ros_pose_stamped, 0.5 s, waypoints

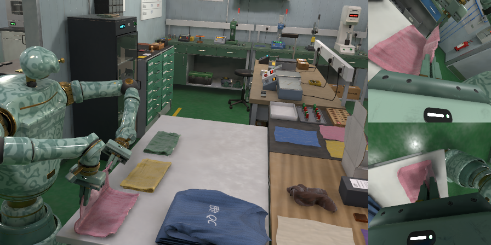R 449 -266 918, -16 0 -99, -99 -1 16, 3. L 434 -23 926, 1 -95 -30, -84 -17 51, 3. Base. Camera 974 -1239 1599, -18 92 -34, 98 21 5
right_pose: {position: {x: 0.4487, y: -0.2659, z: 0.9177}, orientation: {x: 0.708, y: -0.702, z: -0.057, w: 0.058}}
right_gripper: {position: 0.0028}
left_pose: {position: {x: 0.4338, y: -0.0229, z: 0.9255}, orientation: {x: 0.711, y: -0.384, z: 0.285, w: 0.516}}
left_gripper: {position: 0.0029}
base: {forward: 0.0000, left: 0.0000, turn_left: 0.000}

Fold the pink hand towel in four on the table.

right_pose: {position: {x: 0.4645, y: -0.2657, z: 0.9084}, orientation: {x: 0.706, y: -0.700, z: -0.078, w: 0.075}}
right_gripper: {position: 0.0003}
left_pose: {position: {x: 0.4490, y: -0.0235, z: 0.9168}, orientation: {x: 0.758, y: -0.337, z: 0.236, w: 0.507}}
left_gripper: {position: 0.0000}
base: {forward: 0.0000, left: 0.0001, turn_left: 0.000}
